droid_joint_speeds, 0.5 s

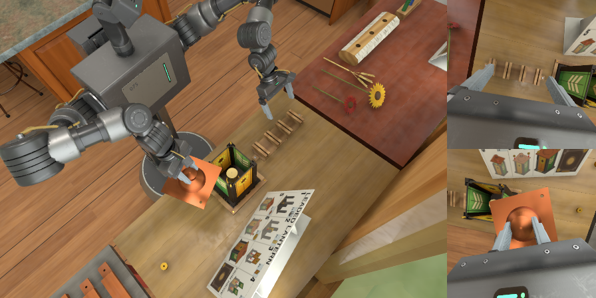R joints 137 27 -111 125 -63 15 -10, 477 -154 282, 33 10 -94, 32 -95 1, 41. L joints 132 38 -118 124 -69 1 -11, 529 261 245, 44 0 -90, -6 -100 -3, 110. Torso joints 668. Base. Camera 854 -311 1142, -36 30 -88, 75 66 -8

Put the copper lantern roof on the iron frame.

[-0.02, -0.56, 0.05, -0.18, -0.12, -0.13, 0.92, 0.99, 0.00, 0.00, 0.00, 0.00, 0.00, 0.00, 0.01, 0.00, 0.001, 0.000, 0.000, 0.000]
